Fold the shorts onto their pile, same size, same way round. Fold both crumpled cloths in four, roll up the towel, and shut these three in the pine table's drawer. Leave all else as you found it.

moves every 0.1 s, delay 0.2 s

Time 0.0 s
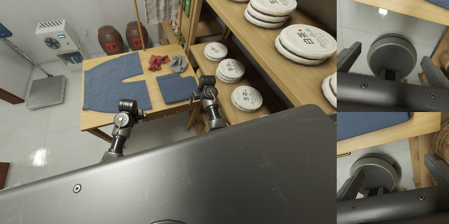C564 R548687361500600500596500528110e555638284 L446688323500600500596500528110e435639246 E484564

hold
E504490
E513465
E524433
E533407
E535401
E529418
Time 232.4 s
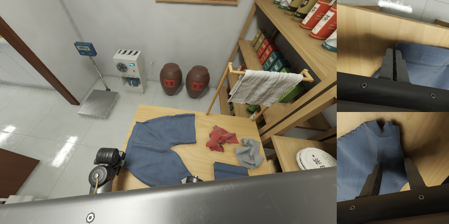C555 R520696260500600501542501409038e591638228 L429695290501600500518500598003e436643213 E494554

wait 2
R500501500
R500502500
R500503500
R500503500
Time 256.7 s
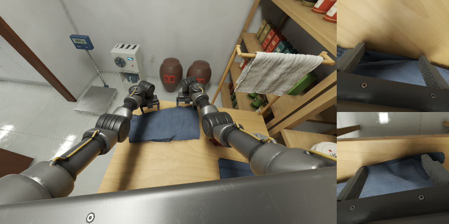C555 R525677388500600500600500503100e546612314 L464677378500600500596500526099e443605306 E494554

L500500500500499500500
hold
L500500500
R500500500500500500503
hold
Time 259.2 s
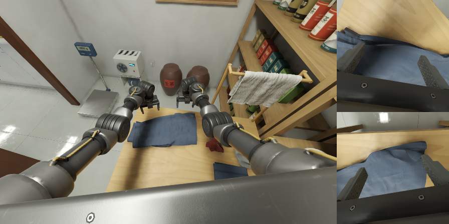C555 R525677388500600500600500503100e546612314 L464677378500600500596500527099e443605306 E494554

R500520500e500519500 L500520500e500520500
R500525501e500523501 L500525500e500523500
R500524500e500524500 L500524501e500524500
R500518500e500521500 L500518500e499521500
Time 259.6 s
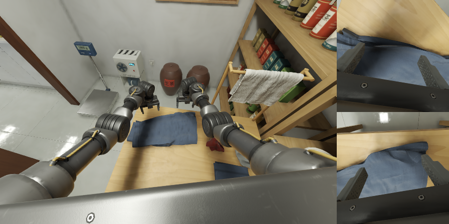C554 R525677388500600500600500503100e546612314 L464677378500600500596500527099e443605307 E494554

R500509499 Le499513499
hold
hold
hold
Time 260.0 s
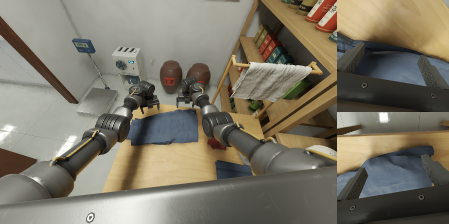C555 R525677388500600500600500503100e546612314 L464677378500600500596500527099e443605306 E494554

hold
hold
hold
L500500500e496493506
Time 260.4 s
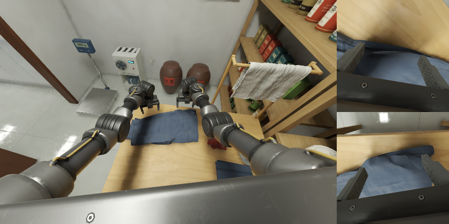C555 R525677388500600500600500503100e546612314 L464677378500600500596500527099e443605306 E494554

Le494486510
Le493481514
Le496479514
L500500500500500500500e498482511
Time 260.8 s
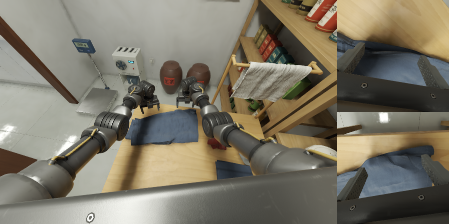C554 R525676388500600500600500503100e546612314 L464677378500600500596500527099e442603308 E494554

Le499489506
hold
L500499500
R500500500
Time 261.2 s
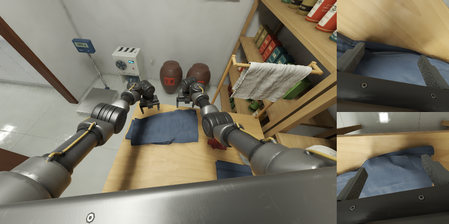C555 R525677388500600500600500503100e546612314 L464677378499600500596501527099e441596312 E494554

hold
hold
L501498501501500501500
L503495504503500501500
L506492508506500502500e501501499
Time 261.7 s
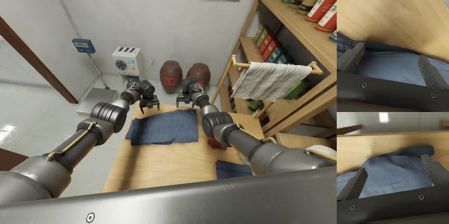C555 R525677388500600500600500503100e546612314 L464677378500600500596500527099e441596312 E494554

L510488512509499503500e502499500
L516483514511499504500e504499500
L523480512513499503500e504502499
L531479508514501502500e504503498
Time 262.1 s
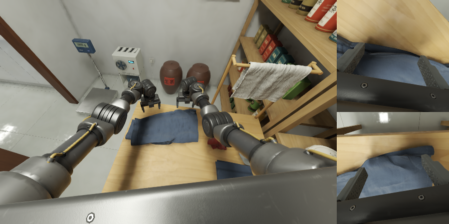C555 R525677388500600500600500503100e546612314 L466674381497600507596501528099e442597312 E494554

L538481501514502502500e504504497
L545483492514504501500e506504497
L549488481513505500500e505505496
L551494469511507499500e504505496
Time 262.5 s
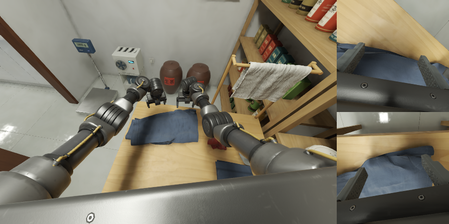C555 R525677388500600500600500503100e546612314 L479666384493596526596500527099e444598311 E494554

L550500459508508498500e503503497
L544504454503511496500e500498501
L535506454498513494500e495490507
L520508456492515494500e490482513
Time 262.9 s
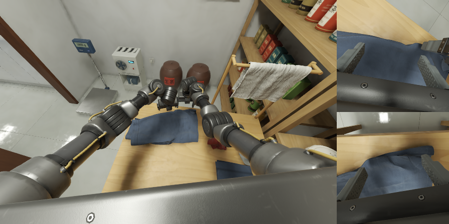C555 R525677388500600500600500503100e546612314 L496664374496592539598496519099e444599310 E494554

L506509457487514496500e487476515
L491510458484512499500e487474515
L480510459482509502500e487474514
L472509463483506505500e489477512
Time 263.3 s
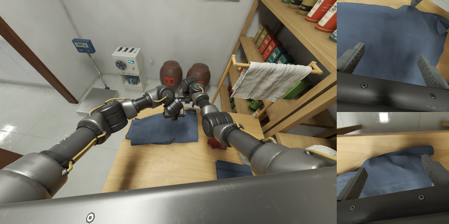C555 R525677388500600500600500503100e546612314 L505667355509595530600490500099e440592314 E494554

L469507467484503506500e491480510
L471505472486501506500e492484507
L475503479489500505500e494486506
L482501486492500504500e497490504
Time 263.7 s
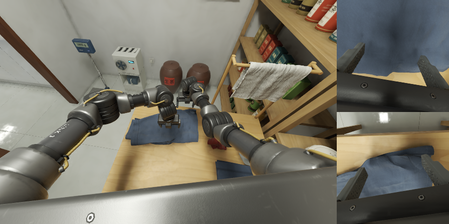C555 R525677388500600500600500503100e546612314 L496670342506599512600495494099e437586318 E494554

L490500493e499493503
L497500497498500501500e501498501
hold
hold
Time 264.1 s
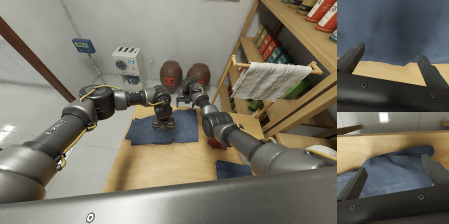C555 R525677388500600500600500503100e546612314 L489672336500600500600500494099e435582319 E494554

hold
R495500498500501500497
R490500497500501500491 L500500500500500500495
R483500494500501500500 L501500499
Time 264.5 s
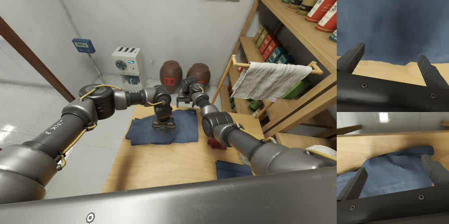C555 R525677388500600500600500503100e546612314 L489671336500600500600500494099e435582319 E494554

R478500492500502500484 L501501498500500500488
R472500489 L502502498
R468500488500503500491 L502504498500500500494
R467501487500503500500 L502506498
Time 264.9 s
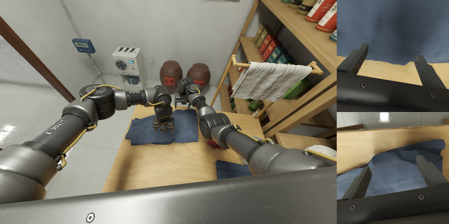C555 R519677386500600500600500501084e543612313 L489672336500600500600500494087e435582319 E494554

R468502487500503500492 L502508497500500500493
R471502488500503500500 L502509497
R473503489500503500495 L503510497500500500493
R476505489 L503511497
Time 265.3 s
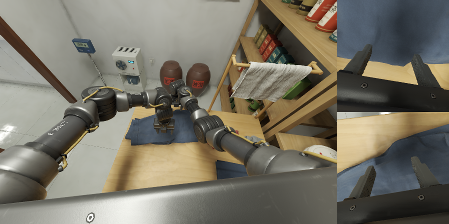C555 R505677380500600500600500496067e535614309 L490675335500600500600500494074e436584318 E494554

R478508489500502500500 L503514497500500500495
R482512491500501500500 L503517497
R486516493 L502519497
R490516495 L501516498
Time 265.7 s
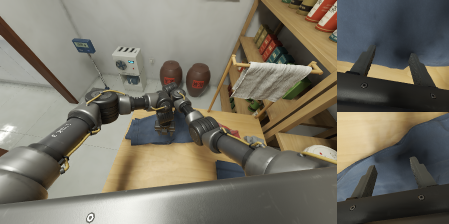C555 R497679377500600500600500494062e532614308 L491679334500600500600500494062e438586317 E494554

R493512497 L501513499
R497506499 L501506500
L501503499500500500497
hold
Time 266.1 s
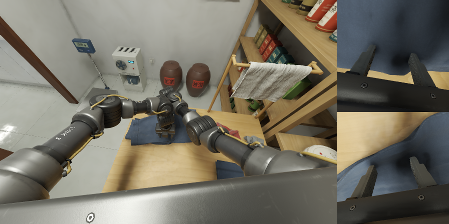C555 R494685375500600500600500494062e529612308 L491685333500600500600500494062e440590316 E494554

L500500500
hold
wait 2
R500500499
R500502499 L500501499
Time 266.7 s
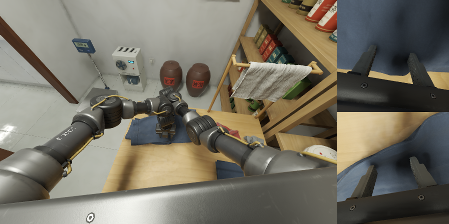C555 R494685375500600500600500494062e529612308 L492685333500600500600500494059e440590315 E494554

R500504500 L500503499
R500505500 L500504500
R500504500 L500504500
R500505500 L500504500
R500504500 L500504499
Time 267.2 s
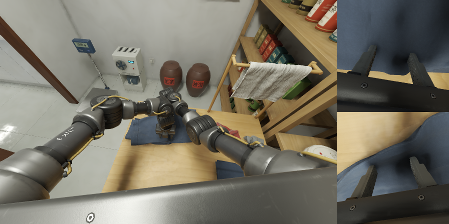C555 R494686375500600500600500494062e529612308 L492686333500600500600500494059e440591315 E494554

R500505500 L500504500
R500505500 L500504500
R500505500 L500504500
R500504500 L500504500
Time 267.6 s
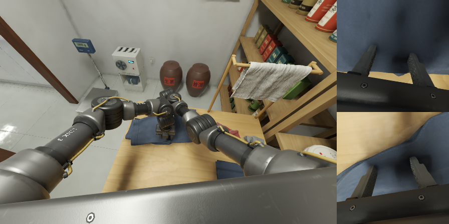C554 R494688375500600500600500494062e528611309 L492687333500600500600500494059e441592315 E494554

R500504500 L500503500
L500503500
L500503500
R500504499
